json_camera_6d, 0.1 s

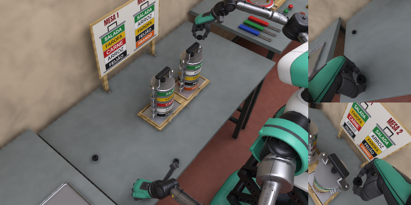R 221 -320 1472, -1 65 76, -95 -24 20, 11, tips 16 29 124, 16 64 125, 6 45 63, -11 42 56, -22 42 50. L -39 374 1235, 0 64 77, 89 34 -29, 11, tips 15 -29 124, 15 -64 125, 7 -45 62, -10 -43 56, -22 -42 51. Base. Camera 1201, 0 -65 -76
{"right": {"position": [0.221, -0.320, 1.472], "rotation": [-0.312, 0.721, -0.619, -0.950, -0.241, 0.199], "gripper": 0.011, "thumb": [0.016, 0.029, 0.124], "index": [0.016, 0.064, 0.125], "middle": [0.006, 0.045, 0.063], "ring": [-0.011, 0.042, 0.056], "little": [-0.022, 0.042, 0.050]}, "left": {"position": [-0.039, 0.374, 1.235], "rotation": [0.450, -0.684, 0.573, 0.893, 0.344, -0.291], "gripper": 0.011, "thumb": [0.015, -0.029, 0.124], "index": [0.015, -0.064, 0.125], "middle": [0.007, -0.045, 0.062], "ring": [-0.010, -0.043, 0.056], "little": [-0.022, -0.042, 0.051]}, "base": [0.000, 0.000, 0.000]}

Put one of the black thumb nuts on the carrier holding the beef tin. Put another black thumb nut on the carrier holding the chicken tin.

{"right": {"position": [0.221, -0.320, 1.472], "rotation": [-0.314, 0.721, -0.618, -0.950, -0.242, 0.200], "gripper": 0.000, "thumb": [0.017, 0.046, 0.119], "index": [0.018, 0.048, 0.120], "middle": [0.006, 0.044, 0.062], "ring": [-0.011, 0.043, 0.055], "little": [-0.022, 0.042, 0.051]}, "left": {"position": [-0.039, 0.374, 1.235], "rotation": [0.450, -0.684, 0.574, 0.893, 0.344, -0.291], "gripper": 0.000, "thumb": [0.016, -0.040, 0.122], "index": [0.017, -0.052, 0.122], "middle": [0.007, -0.044, 0.063], "ring": [-0.010, -0.043, 0.057], "little": [-0.022, -0.042, 0.051]}, "base": [0.000, 0.000, 0.000]}
